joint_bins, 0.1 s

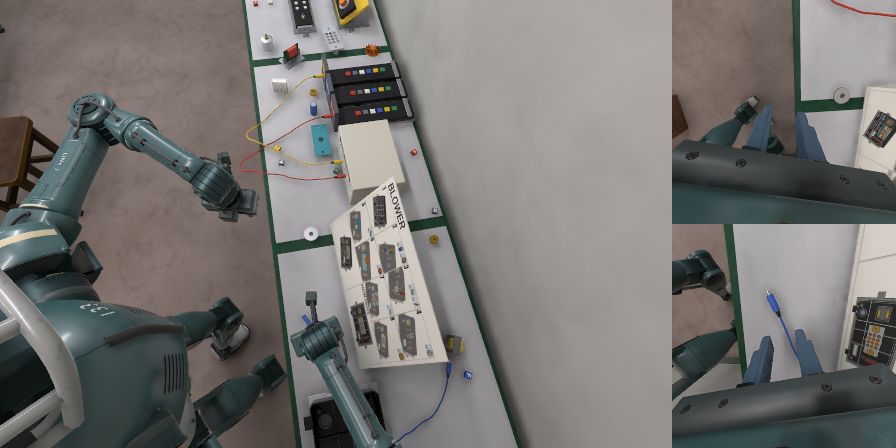R joints 90 50 -114 126 74 -62 6, 342 -152 85, 4 14 -99, 96 -29 -1, 28. L joints 84 47 -83 123 80 -98 118, 389 179 199, 11 10 -99, 68 -73 0, 28. Torso joints 430. Base. Camera 338 -193 948, 26 24 -94, 75 -66 3

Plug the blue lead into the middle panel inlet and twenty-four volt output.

135 144 130 130 136 123 114 66 127 122 127 127 127 127 135 65 128 128 128 128
